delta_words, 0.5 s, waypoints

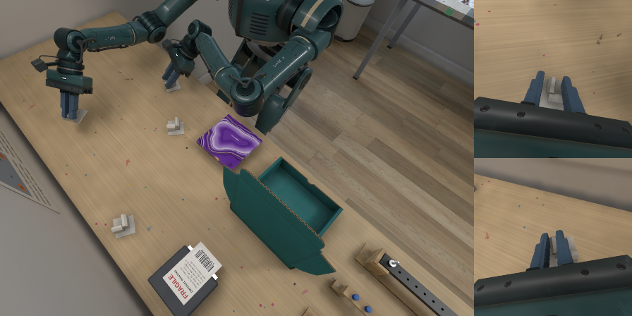R -475 625 474, -18 71 -69, -97 -1 23, 12. L -217 672 677, -60 75 -26, -39 1 92, 30. Base. Camera 710, 5 88 48, 100 -5 0

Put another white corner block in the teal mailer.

R right 0 close 4 L left 2 down 8 near 1 tipaway 0 B500500500
